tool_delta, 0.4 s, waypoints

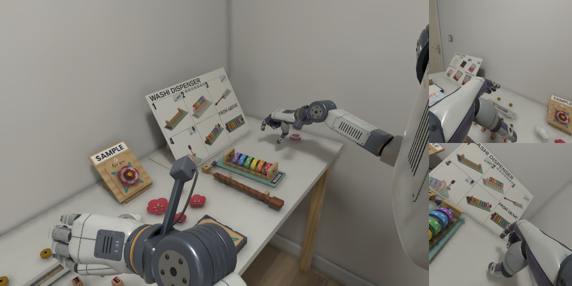R 198 519 962, -28 92 29, -68 -40 62, 41, tips 15 8 124, 15 85 125, 7 43 74, -10 40 66, -22 39 60. L -191 343 340, -34 61 72, 94 30 18, 96, tips 15 12 123, 21 -106 124, 4 -106 125, -13 -107 122, -28 -104 102. Base. Camera 597, -2 50 87, 100 3 0

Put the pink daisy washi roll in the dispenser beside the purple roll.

R421485498496510586501t500500500m500500500r500500500l500500500 L500500500
